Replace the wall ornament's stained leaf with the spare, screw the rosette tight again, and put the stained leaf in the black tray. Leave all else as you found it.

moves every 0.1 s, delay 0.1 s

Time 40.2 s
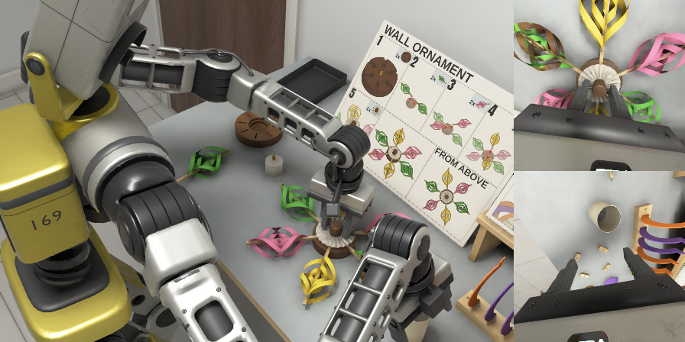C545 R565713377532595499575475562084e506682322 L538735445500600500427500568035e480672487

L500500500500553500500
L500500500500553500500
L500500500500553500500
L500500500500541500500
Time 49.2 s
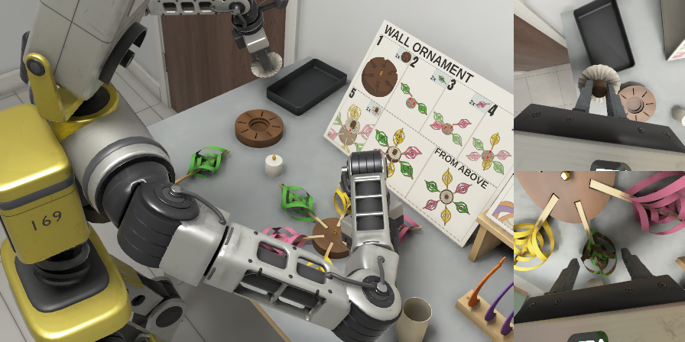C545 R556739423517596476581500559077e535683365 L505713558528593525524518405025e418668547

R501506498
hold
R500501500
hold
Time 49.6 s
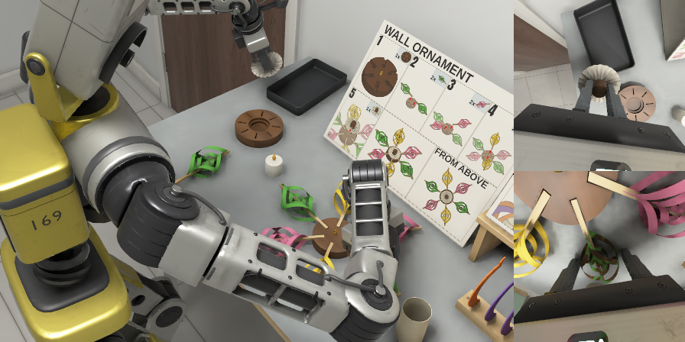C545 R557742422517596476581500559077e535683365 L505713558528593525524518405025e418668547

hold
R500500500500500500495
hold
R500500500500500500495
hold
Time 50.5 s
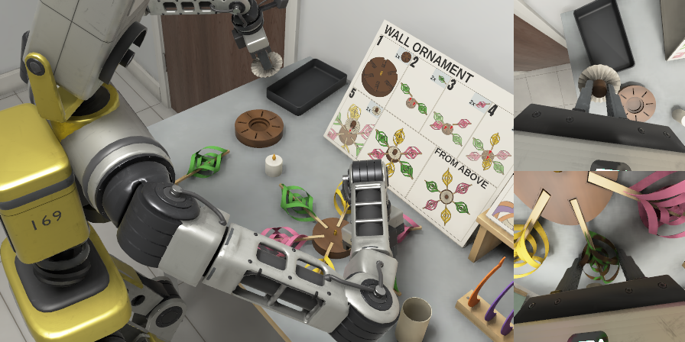C545 R557742422517596476581500559063e535683365 L505713558528593525524518405025e418668547

R500500500500500500495
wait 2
R500497500
R500494500
R500490500
R499486500
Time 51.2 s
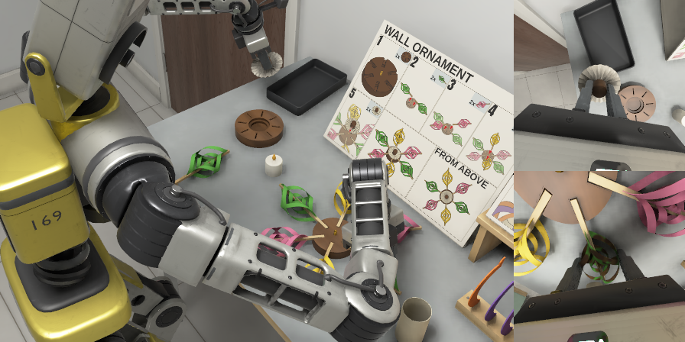C545 R557740422517596476581500559063e535682365 L505713558528593525524518405025e418668547

R499482500
R498480502500498500500
R492479506500494501500
R485479511501488503500
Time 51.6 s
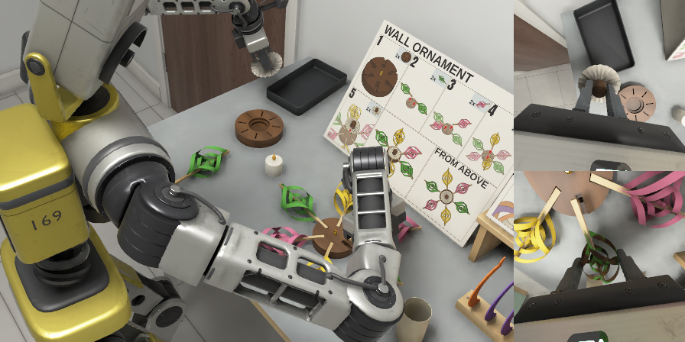C545 R556732423518596477579500561063e536680365 L505713558528593525524518405025e418668547

R477481517502481504500e506485505
R470483522502474505500e506486509
R463487526502469506500e504494514
R459492529502466505500
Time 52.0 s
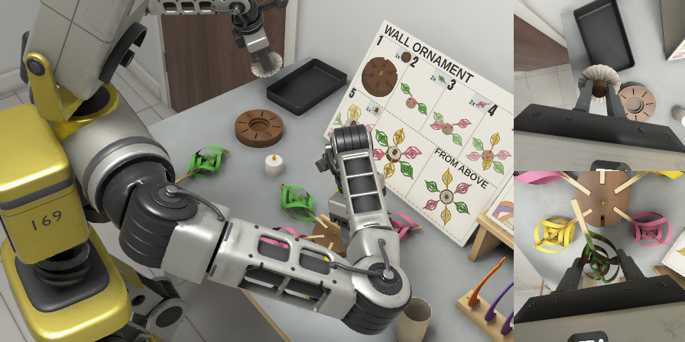C545 R545724431518597485555503583063e538675368 L505713558528593525524518405025e418668547

R458496531502464504500
R457498531503463503500
R457499531503463502500
R458500531503464501500
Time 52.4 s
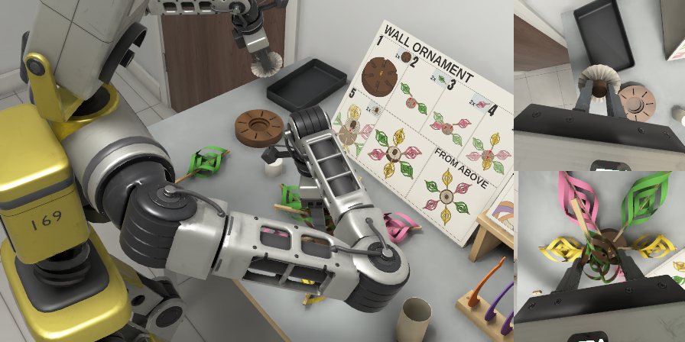C545 R526722445517599499503501600063e539676379 L505713558528593525524518405025e418668547

R458501532503464500500
R457503531503464498500
R458507530504465497500
R460511529504466496500
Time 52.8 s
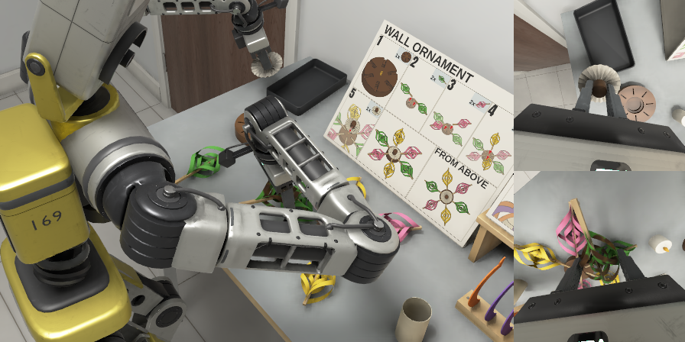C545 R507723459516598512450498587063e537678394 L505713558528593525524518405025e418668547

R464517526503469496500
R468523523503474496500
R476525518503480497500
R484525512502486497500e493507511
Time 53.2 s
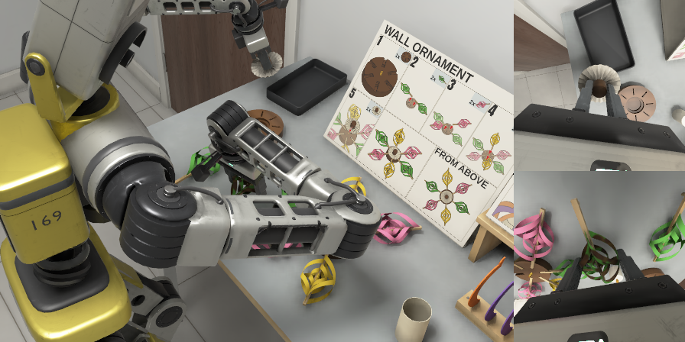C545 R492732470515596523418499557063e532682404 L505713558528593525524518405025e418668547

R491522506501492498500
R496517503
R499512501
R500507500500500500500
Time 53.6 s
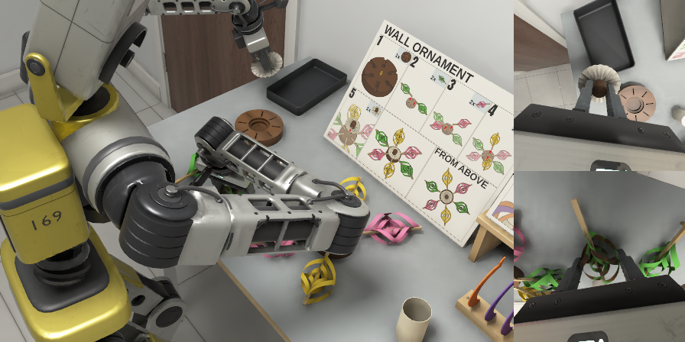C545 R489740472514596525412500548063e530685406 L505713558528593525524518405025e418668547

R500503499
hold
hold
R500500500
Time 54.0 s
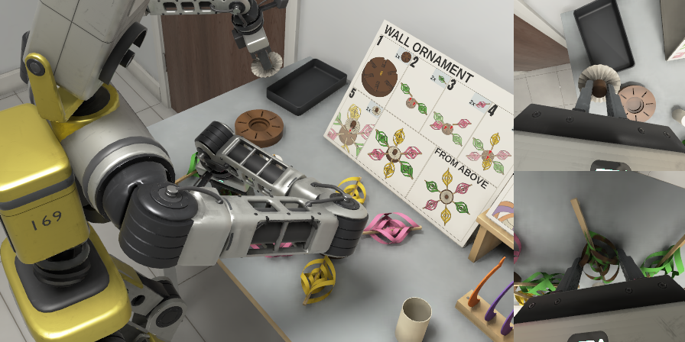C545 R489742472514596526412501548063e530685406 L505713558528593525524518405025e418668547

R500500500500500500521
hold
hold
hold
hold
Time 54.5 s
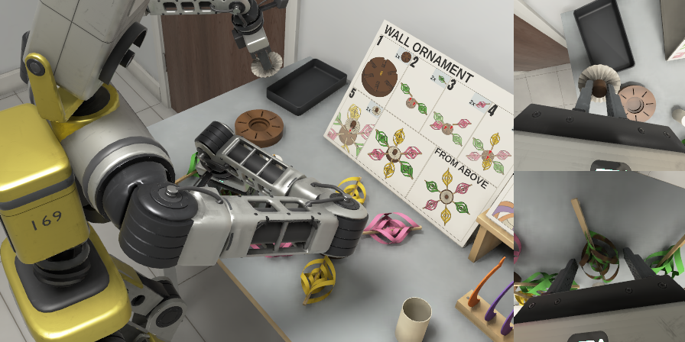C545 R489742472514596526412500548084e530685406 L505713558528593525524518405025e418668547

hold
R500498500
R499494498
R498488497
R497481496500498500500
R497476495499496500503
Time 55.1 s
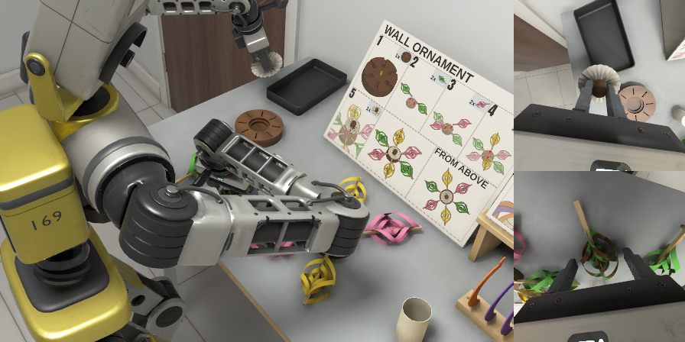C545 R488738471514596526412500548084e531683406 L505713558528593525524518405025e418668547

R495475498498490498500
R493476502497483497500
R492479507495474496500
R492483511494468494500
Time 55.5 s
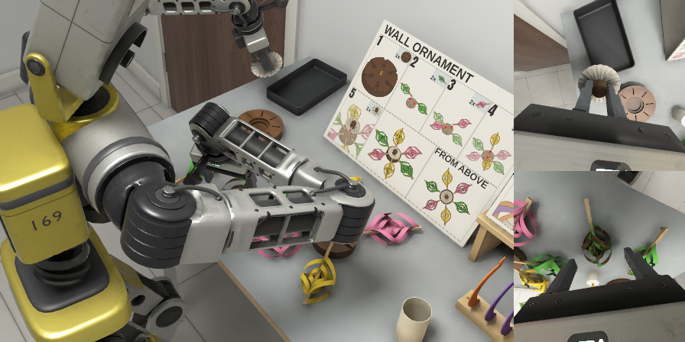C545 R486727471512596525404505529087e532675410 L505713558528593525524518405025e418668547

R492486513495465494500
R492487514495463494500
R492489514495462493500
R492491515496462493500
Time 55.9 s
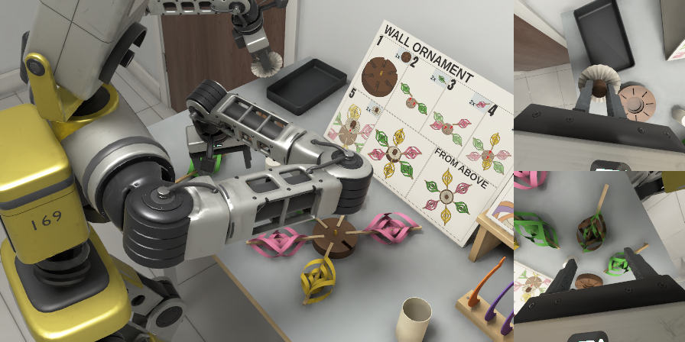C545 R482721477509597523404514475087e530667417 L505713558528593525524518405025e418668547

R492494514496462493500
R492496514496462494500
R492498514496462494500
R492500514496462494500
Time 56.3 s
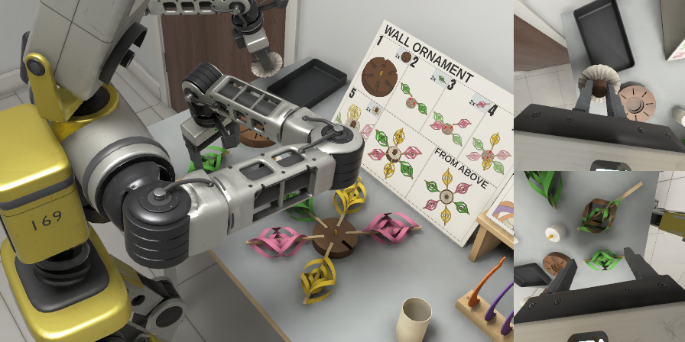C545 R479718483506598520436519426087e527661423 L505713558528593525524518405025e418668547

R492503513496462494500
R492505513495462494500
R492506513494462495500
R492507513493462496500
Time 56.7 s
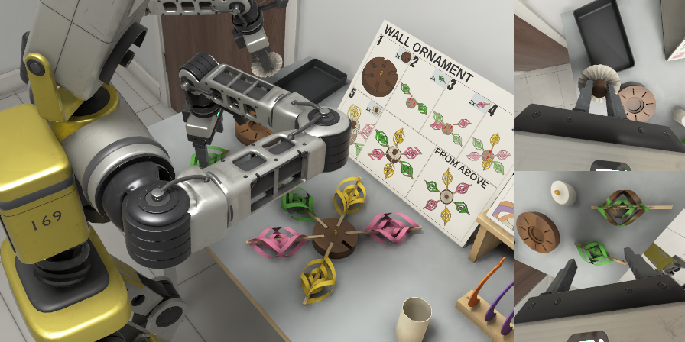C545 R475720489504599516488516402087e522659430 L505713558528593525524518405025e418668547

R493507513493462497500
R493507512493462498500
R493506510493466499500
R494505508494472500500
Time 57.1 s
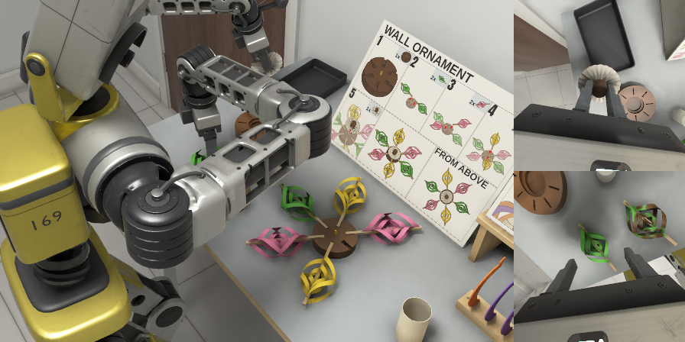C545 R472723495501600506544505410087e515659436 L505713558528593525524518405025e418668547

R496504506496480500500
R498502504497487500500
R499501502498493500500
hold
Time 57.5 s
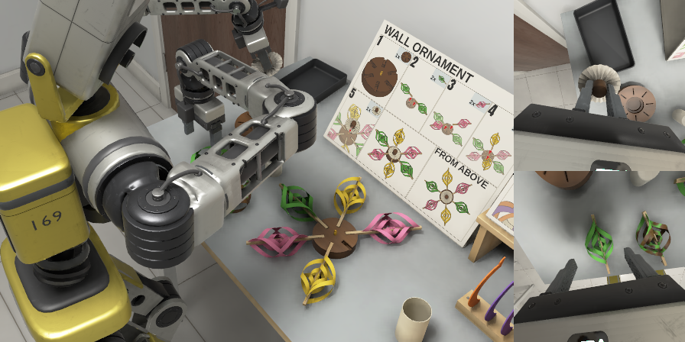C545 R470724497500600500566500425087e512660439 L505713558528593525524518405025e418668547

hold
hold
R500504500
R500508499501500500500
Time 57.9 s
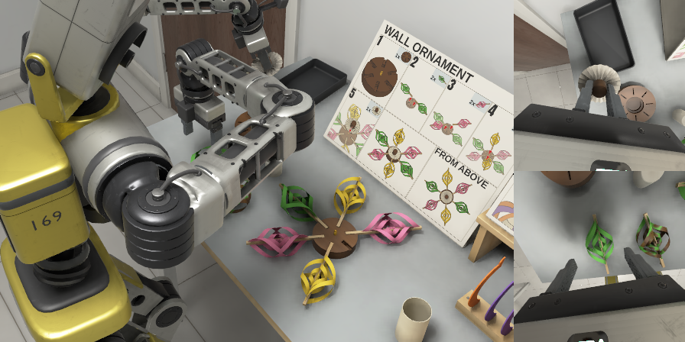C545 R470725497500600500567499426087e512660439 L505713558528593525524518405025e418668547

R500514499
R500520499
R499525499
R500525499500500500495
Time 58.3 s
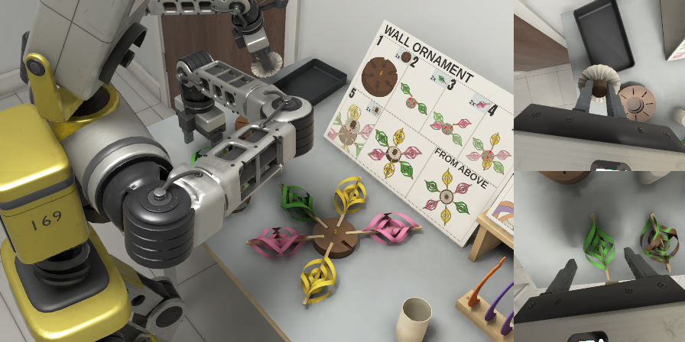C545 R470733496500600500567500426087e511665439 L505713558528593525524518405025e418668547

R500522499
R500517500501500500494
R499511500
R500506500500500500500
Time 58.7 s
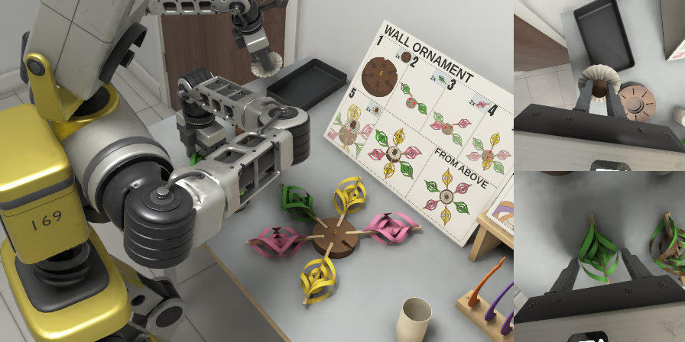C545 R470741496500600501567500426077e510669439 L505713558528593525524518405025e418668547

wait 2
R500500500
hold
R500500500500500500495
hold
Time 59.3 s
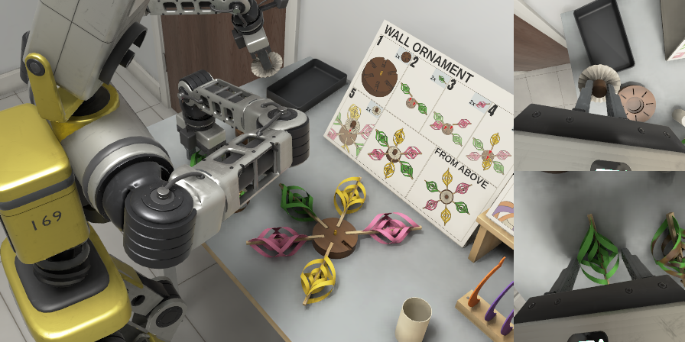C545 R470742496500600501567500426075e510669439 L505713558528593525524518405025e418668547

R500500500500500500495
R500500500500500500495
R500500500500500500495
R500500500500500500495
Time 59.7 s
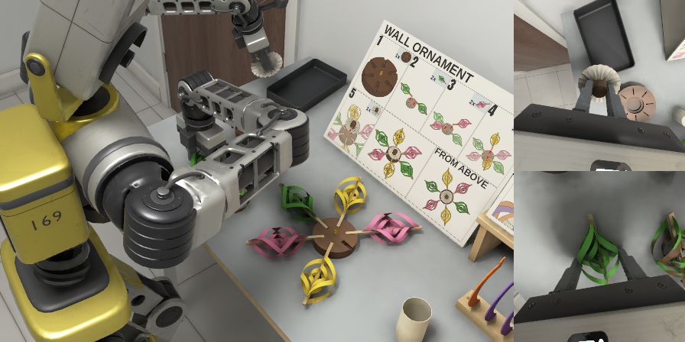C545 R470742496500600501567500426065e510669439 L505713558528593525524518405025e418668547

R500500500500500500495
R500500500500500500495
hold
R500500500500500500495
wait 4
R500497500
R500494500
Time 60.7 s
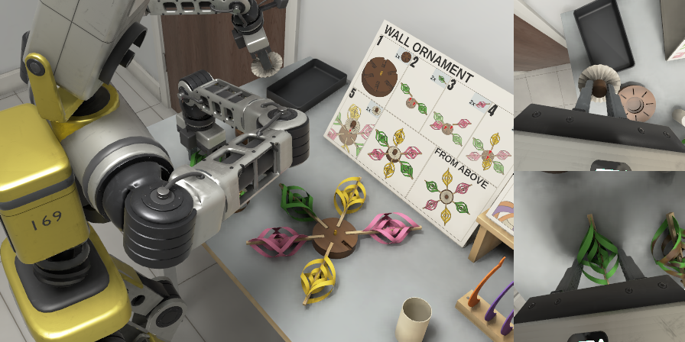C545 R470742496500600501567500426063e510669439 L505713558528593525524518405025e418668547

R501489500
R501485499
R502480498
R504477497501502500500
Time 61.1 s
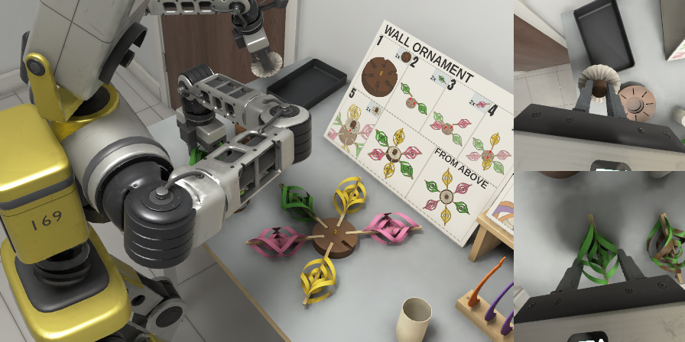C545 R470736496500600501567500426063e512665438 L505713558528593525524518405025e418668547

R511477492503506500500
R518478487506509500500
R526480481509514500500
R532483476510518500500
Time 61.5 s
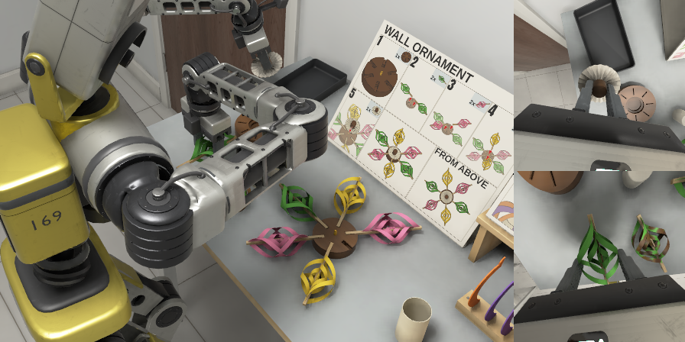C545 R476726492501600508559506419063e522659430 L505713558528593525524518405025e418668547

R536488472511520500500
R539492471510521500500
R540496469509522500500
R541499468508522500500
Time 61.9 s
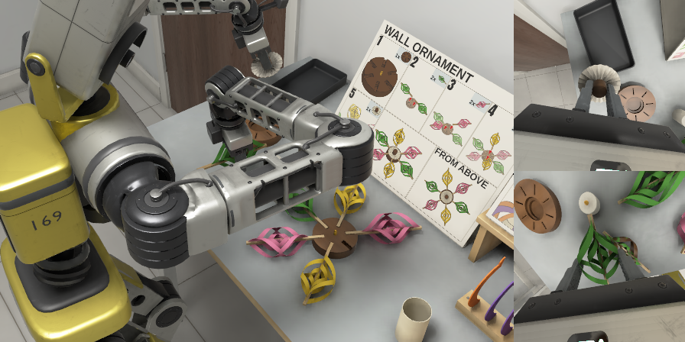C545 R493721479506597523532520407063e536657409 L505713558528593525524518405025e418668547

R541500467506522500500
R541500467504522501500
R541500467502522501500
R540500466500522502500
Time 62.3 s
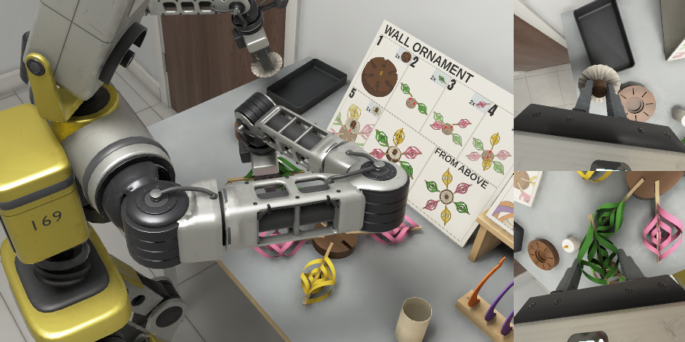C545 R511721465514595528499529404063e541657387 L505713558528593525524518405025e418668547

R540500465498522503500
R540501465497522504500
R540501465496522505500
R539502465495522506500
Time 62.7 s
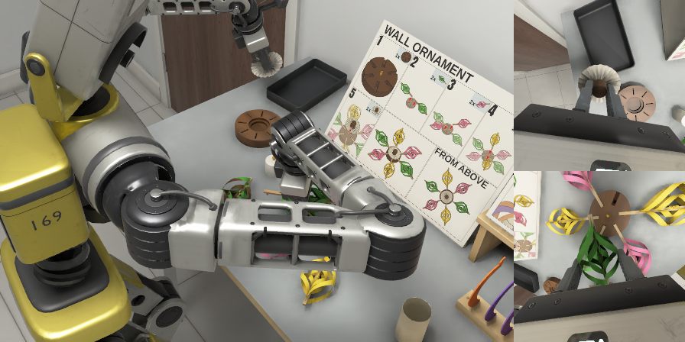C545 R528721449517596520466525409063e541657369 L505713558528593525524518405025e418668547

R538503464494522507500
R537506465494521508500
R534510468494520509500
R530513471494518509500
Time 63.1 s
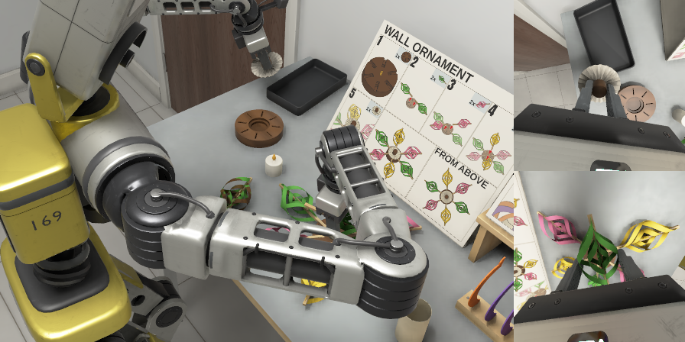C545 R545723434510599508436512424063e539658358 L505713558528593525524518405025e418668547

R524514477496515507500
R518514483497511504500
R510511490498506502500
R504507496499502501500
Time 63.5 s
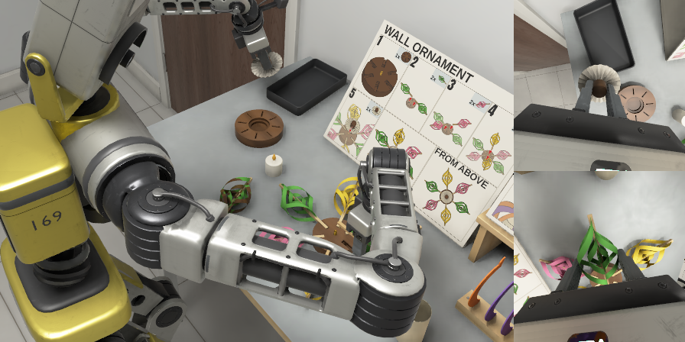C545 R554729424501600501421501438063e538660355 L505713558528593525524518405025e418668547

R501504499
hold
hold
hold
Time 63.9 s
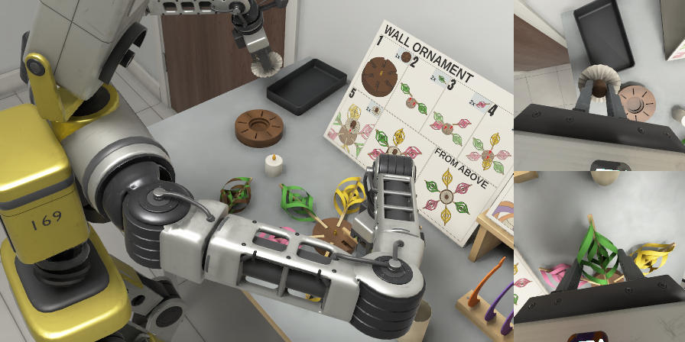C545 R555731424501600500421501439063e538660355 L505713558528593525524518405025e418668547

R501502501
R501505501
R502509501
R502511502
R502512502500499500500
